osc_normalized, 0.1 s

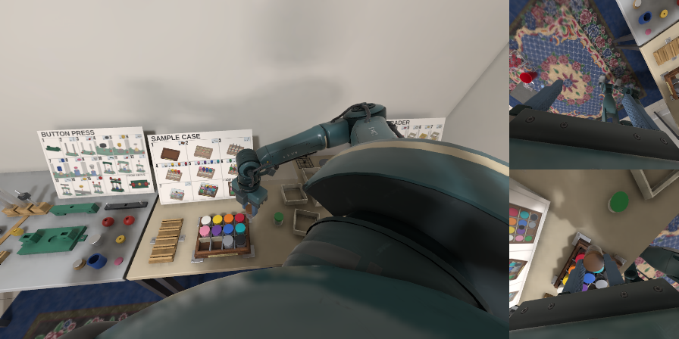R 341 -287 903, -1 0 -100, -100 -8 1, 34. L 373 338 1128, 0 0 -100, 0 -100 0, 110. Base. Head -45 43. Camera 88 -59 1406, 52 -52 -68, -71 -71 0

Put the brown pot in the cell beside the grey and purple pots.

[0.026, 0.167, 0.003, 0.000, 0.000, 0.000, 1.00, 0.000, 0.000, 0.000, 0.000, 0.000, 0.000, -1.00, 0.000, 0.000, 0.000, 0.000, 0.000]
